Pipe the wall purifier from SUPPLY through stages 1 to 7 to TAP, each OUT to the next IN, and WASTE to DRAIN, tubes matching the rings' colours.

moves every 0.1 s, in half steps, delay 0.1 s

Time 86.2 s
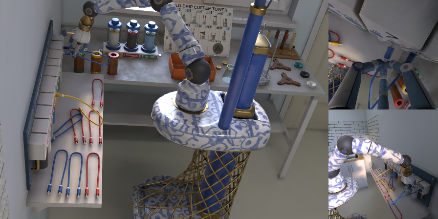C536 R431772703472596497495502600001t500491645i503506643m493504644e523684690

hold
R499496496i492491494
R505494495m512493493
R501494496i491491493
R495496497
R491498498m512493492e497506505
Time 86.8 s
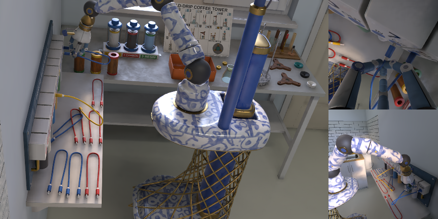C536 R431771702472596497495501600001t500491645i504506643m493504644e524683689

R491500498
R492502500
R492502500t500511495
hold
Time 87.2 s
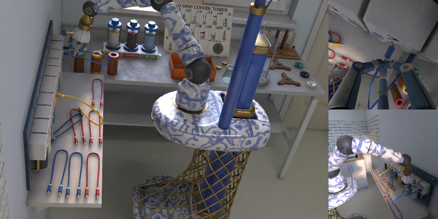C536 R430771702472596497495502600000t500491645i503506643m493504644e523684690

hold
R493498497
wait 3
R498500499t500508495i493492494m510494493
R500500500t500499499i502497499m501499499
